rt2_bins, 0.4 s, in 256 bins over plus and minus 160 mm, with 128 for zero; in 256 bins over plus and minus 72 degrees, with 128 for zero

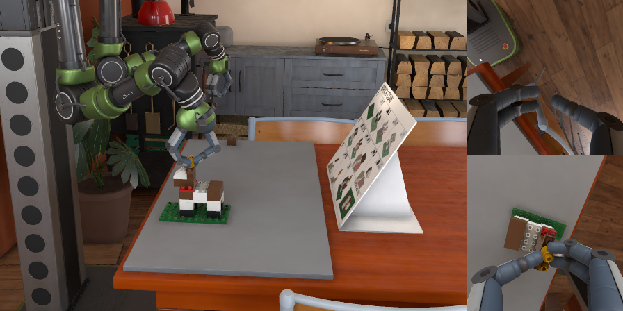R 401 -386 141, -11 -5 -99, -91 -38 12, 5, tips 0 -10 128, 12 11 130, -12 12 130. L 388 398 119, 0 -1 -100, 51 86 0, 16, tips 0 17 129, 12 -16 131, -12 -16 131. Base. Camera 603 -1667 610, -8 94 -33, 100 8 0

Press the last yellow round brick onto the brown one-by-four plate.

0 128 128 128 128 128 128 255 128 127 129 128 128 128 128 127 127 128 128 128 128 128 128 223 128 128 128 128 128 128 128 128 128 128 128 128
